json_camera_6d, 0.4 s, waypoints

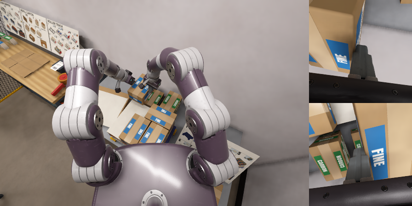R -24 -82 813, -11 46 88, -84 -51 16, 0. L -140 -138 846, 33 13 93, -82 -45 36, 0. Base. Head 0 58. Camera 995, 0 -53 -85
{"right": {"position": [-0.024, -0.082, 0.813], "rotation": [-0.525, 0.727, -0.443, -0.844, -0.512, 0.161], "gripper": 0.000}, "left": {"position": [-0.140, -0.138, 0.846], "rotation": [-0.463, 0.885, 0.042, -0.821, -0.446, 0.357], "gripper": 0.000}, "base": [0.000, 0.000, 0.000], "head": [-0.001, 1.013]}

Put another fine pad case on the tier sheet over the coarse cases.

{"right": {"position": [-0.086, -0.048, 0.741], "rotation": [-0.522, 0.721, -0.455, -0.846, -0.506, 0.168], "gripper": 0.000}, "left": {"position": [-0.193, -0.096, 0.777], "rotation": [-0.460, 0.887, 0.033, -0.810, -0.435, 0.393], "gripper": 0.000}, "base": [0.000, 0.000, 0.001], "head": [-0.003, 1.013]}
